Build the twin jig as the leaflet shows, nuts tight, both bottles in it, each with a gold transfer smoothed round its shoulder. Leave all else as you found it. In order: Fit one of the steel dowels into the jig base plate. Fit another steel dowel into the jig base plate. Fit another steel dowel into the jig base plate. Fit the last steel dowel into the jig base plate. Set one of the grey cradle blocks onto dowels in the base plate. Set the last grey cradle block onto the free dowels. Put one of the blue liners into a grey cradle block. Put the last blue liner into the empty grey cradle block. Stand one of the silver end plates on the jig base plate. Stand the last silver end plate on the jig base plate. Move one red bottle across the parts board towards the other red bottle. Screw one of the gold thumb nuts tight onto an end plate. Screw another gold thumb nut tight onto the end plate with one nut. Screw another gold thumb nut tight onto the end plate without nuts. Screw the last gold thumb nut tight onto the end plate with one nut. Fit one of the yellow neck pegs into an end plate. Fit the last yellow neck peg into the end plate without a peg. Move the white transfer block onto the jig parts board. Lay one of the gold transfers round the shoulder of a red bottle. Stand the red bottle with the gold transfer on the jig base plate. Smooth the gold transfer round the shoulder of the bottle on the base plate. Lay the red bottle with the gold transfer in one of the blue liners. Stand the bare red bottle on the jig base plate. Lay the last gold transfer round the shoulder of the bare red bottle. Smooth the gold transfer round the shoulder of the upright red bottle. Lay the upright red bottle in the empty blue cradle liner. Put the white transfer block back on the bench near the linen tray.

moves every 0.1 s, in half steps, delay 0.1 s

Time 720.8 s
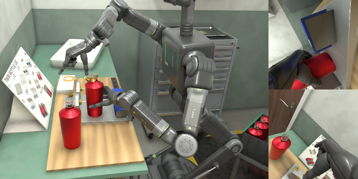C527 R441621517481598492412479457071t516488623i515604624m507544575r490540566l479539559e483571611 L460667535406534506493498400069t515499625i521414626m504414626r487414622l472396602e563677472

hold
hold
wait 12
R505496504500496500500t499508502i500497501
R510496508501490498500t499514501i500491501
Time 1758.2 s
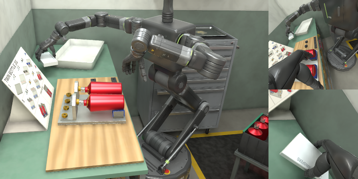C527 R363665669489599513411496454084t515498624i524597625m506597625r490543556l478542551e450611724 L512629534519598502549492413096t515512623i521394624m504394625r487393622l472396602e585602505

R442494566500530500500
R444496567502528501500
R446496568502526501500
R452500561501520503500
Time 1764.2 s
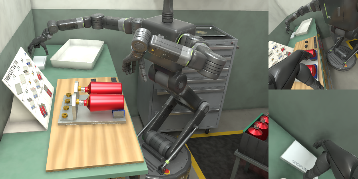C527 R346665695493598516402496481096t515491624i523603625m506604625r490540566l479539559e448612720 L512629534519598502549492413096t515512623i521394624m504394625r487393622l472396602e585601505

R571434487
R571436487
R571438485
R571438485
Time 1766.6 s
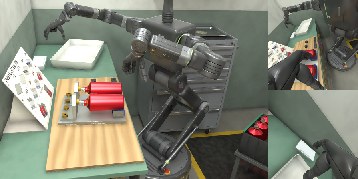C527 R377637690493598516402496481096t515491624i523603625m506604625r490540566l479539559e463608736 L512629534519598501549492413096t515512623i521394624m504394625r487393622l472396602e585601505

done
